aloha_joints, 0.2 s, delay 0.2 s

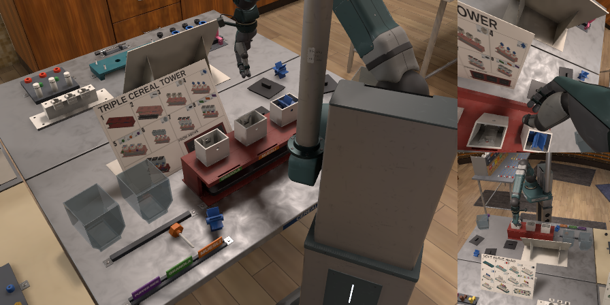R joints -60 39 85 56 25, 311 493 1073, -50 -38 -78, 63 45 -63, 16, tips 15 31 124, 21 62 126, 4 62 125. Torso joints 763. Base. Camera -814 20 1811, 67 33 -66, 41 -91 -4
[-1.053, 0.687, 1.486, 0.984, 0.428, 0.17, 0.015, 0.031, 0.124, 0.021, 0.062, 0.126, 0.004, 0.062, 0.125, 0.763, 0.000, 0.000, 0.000]

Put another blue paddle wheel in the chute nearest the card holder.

[-1.055, 0.694, 1.476, 0.991, 0.430, 0.17, 0.015, 0.031, 0.124, 0.021, 0.062, 0.125, 0.004, 0.062, 0.125, 0.763, 0.021, 0.001, 0.102]
